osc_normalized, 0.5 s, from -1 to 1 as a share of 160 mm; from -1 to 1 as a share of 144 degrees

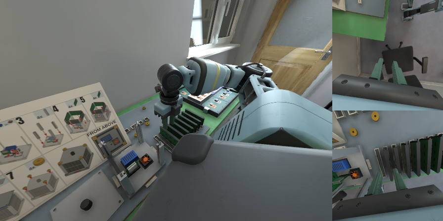R 364 -357 935, 0 0 -100, -18 -98 0, 31. L 347 382 1083, 0 0 -100, -97 25 0, 26. Base. Head -55 38. Camera 179 -69 1278, 45 -65 -62, -82 -57 0

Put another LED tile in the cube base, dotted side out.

[0.000, 0.000, 0.000, 0.000, 0.000, 0.000, 0.44, 0.000, 0.000, 0.000, 0.000, 0.000, 0.000, 0.53, 0.004, 0.008, -0.003, 0.000, 0.000]
